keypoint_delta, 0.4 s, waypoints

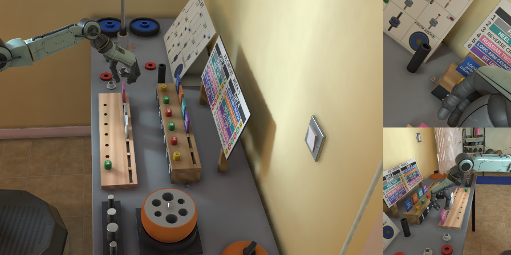R -171 1137 1657, 0 100 -1, 99 0 15, 25, tips 19 34 149, 31 78 150, 8 78 150, -14 49 80. Base. Camera 1254, 5 63 77, 100 -8 0

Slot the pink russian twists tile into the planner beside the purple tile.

R500510500494499501503500502t500502500i500499500m500499500r500500500 B500500500
